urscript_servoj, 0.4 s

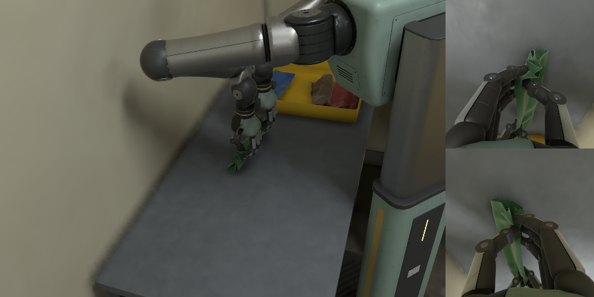R joints 81 -17 -111 73 -70 -3 -36, 407 161 68, 0 0 -100, -79 -61 0, 0, tips 0 -10 145, 23 -3 143, 0 7 149, -23 -1 145. L joints 81 63 -117 131 -64 -27 12, 313 281 65, 1 0 -100, 79 62 1, 0, tips 0 11 143, 23 5 144, 0 -6 147, -23 0 145. Torso joints 821. Base. Camera -732 843 998, 72 -33 -61, -47 -88 -7
servoj([1.4217, -0.3005, -1.9373, 1.2825, -1.2217, -0.0531, -0.6287]) # right
rq_move(255) # right
set_thumb([0.000, -0.010, 0.145]) # right
set_index([0.023, -0.003, 0.143]) # right
set_middle([0.000, 0.007, 0.149]) # right
set_ring([-0.023, -0.001, 0.145]) # right
servoj([1.4102, 1.0929, -2.0506, 2.2921, -1.1233, -0.4650, 0.2040]) # left
rq_move(255) # left
set_thumb([0.000, 0.011, 0.143]) # left
set_index([0.023, 0.005, 0.144]) # left
set_middle([0.000, -0.006, 0.147]) # left
set_ring([-0.023, 0.000, 0.145]) # left
set_torso([0.821])
set_base([0.000, 0.000, 0.0000])

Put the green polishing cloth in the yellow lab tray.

servoj([1.4271, -0.2991, -1.9321, 1.2847, -1.2268, -0.0501, -0.6278]) # right
set_thumb([0.000, 0.005, 0.138]) # right
set_middle([0.000, -0.006, 0.143]) # right
set_ring([-0.023, -0.006, 0.143]) # right
servoj([1.4174, 1.0962, -2.0468, 2.2970, -1.1336, -0.4578, 0.2096]) # left
set_thumb([0.000, 0.000, 0.138]) # left
set_index([0.023, 0.006, 0.143]) # left
set_middle([0.000, 0.004, 0.143]) # left
set_ring([-0.023, 0.003, 0.143]) # left
set_base([0.000, 0.000, -0.0005])
